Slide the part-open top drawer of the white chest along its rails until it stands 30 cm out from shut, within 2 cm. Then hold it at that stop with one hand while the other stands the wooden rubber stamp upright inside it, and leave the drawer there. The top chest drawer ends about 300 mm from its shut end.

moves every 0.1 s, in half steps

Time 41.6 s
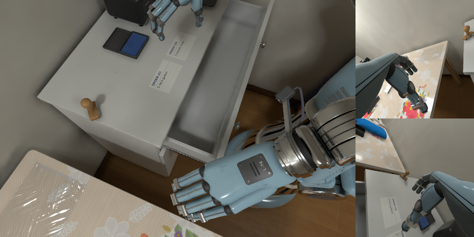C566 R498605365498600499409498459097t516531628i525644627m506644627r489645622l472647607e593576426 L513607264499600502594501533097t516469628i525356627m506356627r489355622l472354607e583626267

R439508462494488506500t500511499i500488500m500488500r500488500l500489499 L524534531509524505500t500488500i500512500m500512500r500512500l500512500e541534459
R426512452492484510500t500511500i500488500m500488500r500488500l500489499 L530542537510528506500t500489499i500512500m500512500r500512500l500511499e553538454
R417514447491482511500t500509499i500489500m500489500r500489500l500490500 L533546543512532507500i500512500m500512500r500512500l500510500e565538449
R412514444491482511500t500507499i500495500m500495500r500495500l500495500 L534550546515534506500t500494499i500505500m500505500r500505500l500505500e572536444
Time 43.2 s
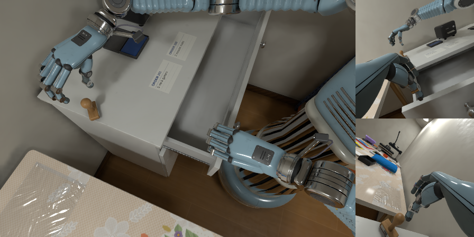C566 R431616323480594473442466426062t516550628i525628627m506628627r489629622l473632606e531594383 L535638296496594534591517462054t516446628i525376627m506375627r489374622l472372606e628639234

hold
R499498497
R500500500
hold
hold
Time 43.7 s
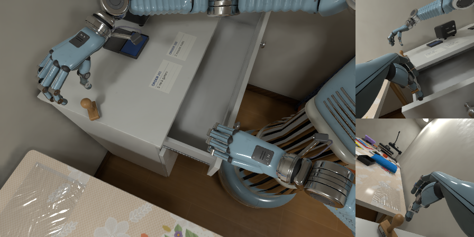C566 R430616322479594473442466426062t516550628i525628627m506628627r489629622l473632606e530594381 L535638296496594534591517462053t516445628i525376627m506375627r489374622l472372606e628639234

R503508499 L502510501
R503524499 L502528501
R500542500 L500548500
R500554500t500501500i500499500m500499500r500499500l500499500 L501566498t500499500i500501500m500501500r500501500l500501500
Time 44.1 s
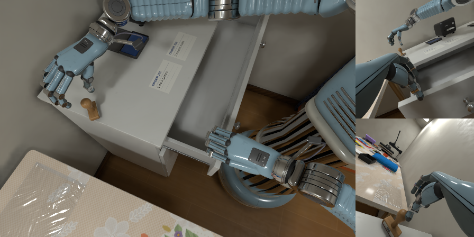C566 R430623323479594473442466426062t516550628i525628627m506628627r489629622l473631606e531596380 L535646296496594534591517462053t516445628i525376627m506375627r489374622l472372606e631639235

R502556501t500505500i500495500m500495500r500495500l500495500 L503566499t500495500i500505500m500505500r500505500l500505500
R503550499 L502558501499500502500
R500536500t500505500i500495500m500495500r500495500l500495500 L502544501t500495499i500505500m500505500r500505500l500505500
R500524500t500504500i500495500m500495500r500495500l500495500 L501530498t500496499i500505500m500505500r500505500l500505500
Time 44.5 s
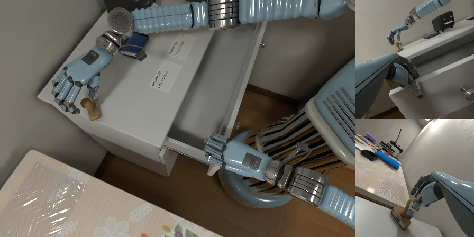C566 R430633323479594473442466426051t516555628i525622627m506622627r489623622l473626606e532601377 L535658296496594533591518462042t516440627i525381627m506381627r489380622l472378606e636639235

R500512500t500504499i500495500m500495500r500495500l500495500 L501516498t500496499i500505500m500505500r500505500l500505500
Rt500504499i500495500m500495500r500495500l500495500 Lt500495499i500505500m500505500r500505500l500505500
Rt500504499i500495500m500495500r500495500l500495500 Lt500495499i500505500m500505500r500505500l500505500
Rt500505499i500495500m500495500r500495500l500495500 Lt499495501i500505500m500505500r500505500l500505500
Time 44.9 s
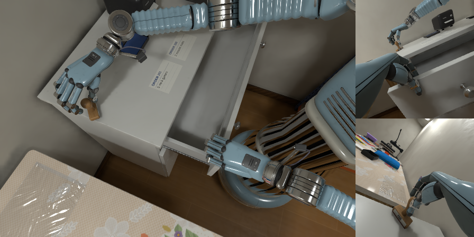C566 R430634323479594473442466426038t517561627i525616627m506616627r489617622l473619606e531601376 L535659296496594533591518462029t517433626i525388627m506387627r489387622l472385606e637639234

Rt500505499i500495500m500495500r500495500l500495500 Lt500495500i500505500m500505500r500505500l500505500
Rt500505499i500495500m500495500r500495500l500495500 Lt500495500i500505500m500505500r500505500l500505500
Rt499505501i500495500m500495500r500495500l500495500 Lt500496499i500505500m500505500r500505500l500505500
Rt499505500i500495500m500495500r500495500l500495500 Lt500498500i500505500m500505500r500505500l500505500
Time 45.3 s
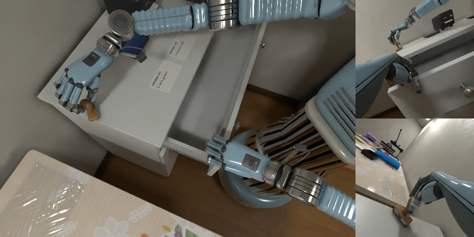C566 R430634323479594473442466426026t516568627i525610627m506611627r489610622l473613606e531601376 L535659296496594533591518462018t516428627i525394627m506394627r489393622l472391606e637639234

Rt499502502i500499500m500501500r500495500l500495500 Lt500502501i500505500m500505500r500505500l500505500
Rt501508498i499495499m500497499r500496500l500496500 Li500499500m500505500r500505500l500505500
Rt502517495i499490498m500494498r500497500 Lt500498499i500502499m500501499r500505500l500504500
R504492500t502523493i499486497m500491498 L505500498t501488497i499507498m500502499r500502500
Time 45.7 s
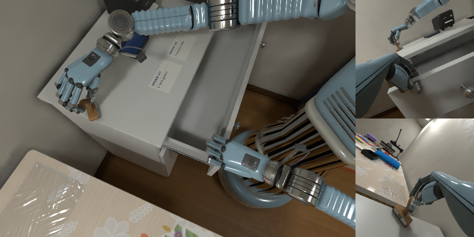C566 R430633323479594473442466426022t516571626i525609627m506611627r489606622l473608606e531601376 L535659296496594533591518462016t516429627i525396627m506397627r489398623l472396606e637639235

R509478500t502519495i499487497m500492498 L515500494t501479494i498513497m500505498r500503499
R517460503t501513497i498488498r500499500l500499500 L526498489t501479494i498513497m500506498r500504499l501502500
R528446504500498500500i498488497e516482545 L538500485i498515496m500508497
R551448510499496502500t502515495i498487497m500491498e530484562 L548500479t502479489i498520495m499513497
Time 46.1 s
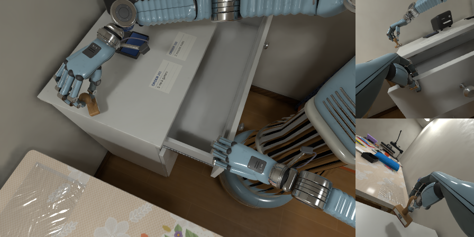C566 R434625324479594473443466426022t516571628i525608627m506611627r489605623l472607606e534599382 L540659294496594534591518462012t516425627i524396627m507396627r489396623l472395606e641638232

R577462518499494502500t502518494i498487497m500491498 L557500476
R596480521500494500500t503521493i498486497m500490498 L559500476t502479489
R601492520498492499500 L559500476
R603498521498490499500t503521493i498485497r500499500l500499500 L554500477
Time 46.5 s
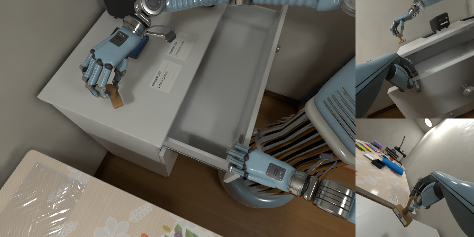C566 R455621328480594472446465423021t516572628i525608627m507611627r489605623l472607606e547598399 L551659289495594534591518462012t516426627i525397628m506398628r489398623l472396606e653634228

R602500522499490497500m500489498 L547500481
R601498524501492498500 L538500485e537484491
R600498521500492500500e577488552 L529500489e528488495
R602500522498492499500e579488544 L518500492e518490496
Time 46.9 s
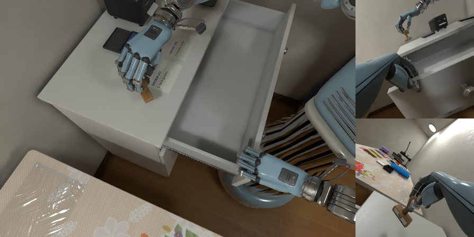C566 R477621332481594471451466420021t516572628i525608627m507611628r489604623l472606606e564597412 L557659286495594534591518462012t516426626i525398628m506398628r489398623l472396606e661630225

R601498524498492499500 Le508494498
R601500524500490500500
R600500521501490498500
R600500521501492498500
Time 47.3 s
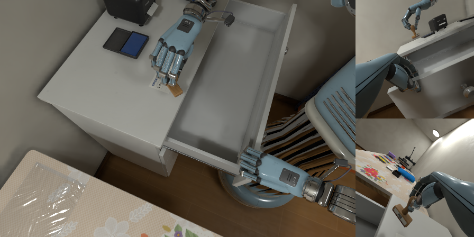C566 R499621337484594470456466417021t516572628i525608627m507611628r489604623l472606606e582596419 L558659286496594534591518462012t516426626i525398628m506398628r489398623l472396606e662630225

R601500524500492500500
R601502524500492500500e596502505
R599506523499492497500e597502499
R593522522499492497500e593508490
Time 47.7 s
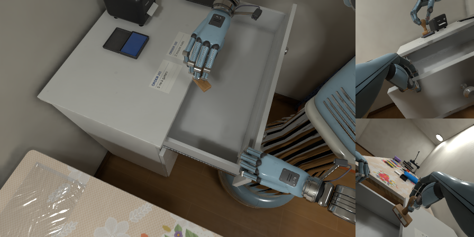C566 R520622342485594469460466415021t516572628i525608627m507611628r489604623l472606606e604596420 L558659286496594534591518462012t516426626i525398628m506398628r489398623l472396606e661630225

R585542520500492500500e589514481
R566566516500494500500
R544586511500496500500
R522598505
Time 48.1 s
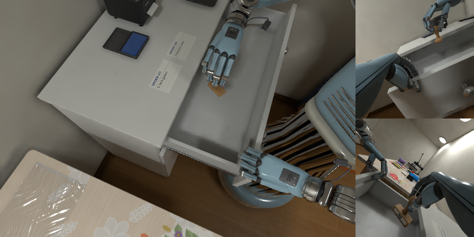C566 R533638345486594468464465414021t516572628i525608627m507611628r489604623l472606606e619602414 L558659286496594534591518462012t516426626i525398628m506398628r489398623l472396606e661630225

R508600502
R504598500e497540473
R503594499t504522493
R502582501
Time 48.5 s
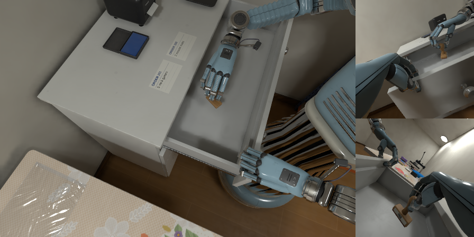C566 R533660345486594468464465414021t516572628i525608627m507610628r489604623l472606606e620612407 L558659286496594534591518462012t516426626i525398628m506398628r489398623l472396606e662630225

R500568500
R500550500
R503534499
R503518499
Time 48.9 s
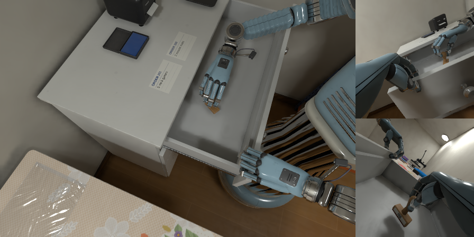C566 R533670345486594468464465414021t517572628i525609627m507611628r489604623l472606606e619618403 L558659286496594534591518462012t516426626i525398628m506398628r489398623l472396606e662630225

Lt503478490i498517495m500510497l499502500
R500500500
hold
Ll500503499
R502502501
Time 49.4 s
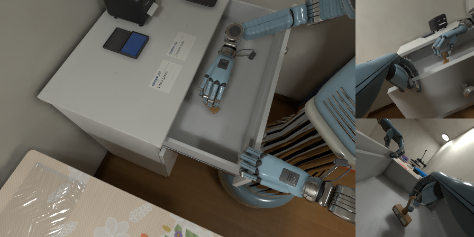C566 R533670345487594469464466413021t517572628i525609627m507611628r489604623l472606606e619618402 L558659286495594534591518462012t516426626i525398628m506398628r489398623l471397606e662630225

R502506501
R501508498
R501508498
R501508498
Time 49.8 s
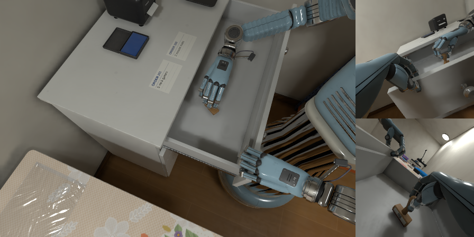C566 R533672345487594468463466413021t517572628i525609627m507611628r489604623l472606606e619619402 L558659286496594534591518462012t516426626i525398628m506398628r489398623l471397606e661630225

R500508500
R502510501
R503510499
R500498500 L501500498500500500500
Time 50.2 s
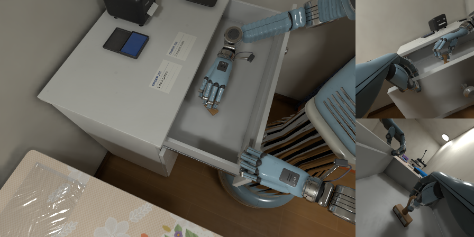C566 R533674345486594468464465414021t517572628i525609627m507611628r489604623l472606606e618620401 L558659286496594534591518462012t516426626i525398628m506398628r489398623l471397606e661630225

R500498500
Ll501503500
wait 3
Rt502520494i499486498m499491498 L503500499
Rt501509497i499494499m500496499
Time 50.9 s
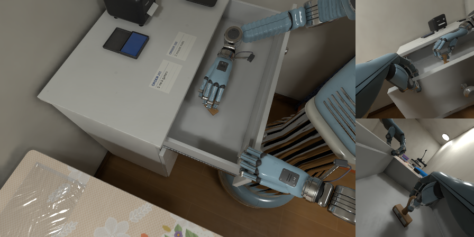C566 R533673345486594469464466413021t517572628i525609628m506611628r489604623l472606606e618619401 L558659286496594534590518461012t516426626i525398628m506398628r489398623l472397606e661630224

R503500499t500499500i500501500m501500500
Ri499502500m501502500r500503500l500503500
Rt500496500i500504500m500504500r500505500l500505500
Rt500491501i500513500m499512500r500513500l500513500
